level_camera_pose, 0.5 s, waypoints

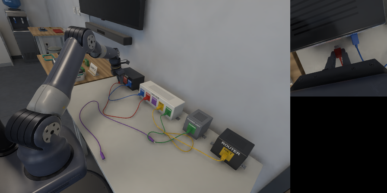R -138 501 939, 19 97 16, 64 0 -77, 21. Base. Camera 550, 5 55 83, 100 -10 0
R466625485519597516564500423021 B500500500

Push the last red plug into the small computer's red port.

R468625488519597516564500423012
